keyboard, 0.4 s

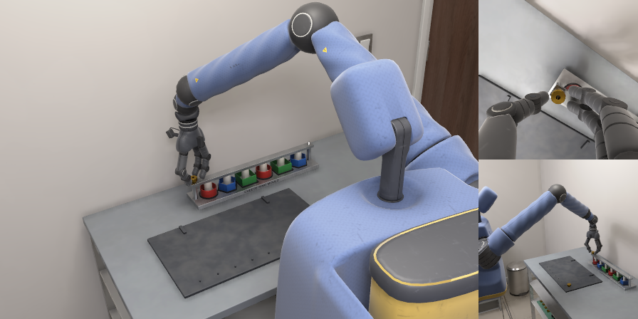R -201 913 1487, -1 100 0, 53 1 85, 33, tips 0 -28 176, 15 28 178, -15 27 178. Base. Camera 1822, -3 50 87, 100 6 0

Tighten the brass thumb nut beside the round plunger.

> d1 f1 q34 x12 thumb 0 7 0 index 0 -6 0 middle 0 -7 -1
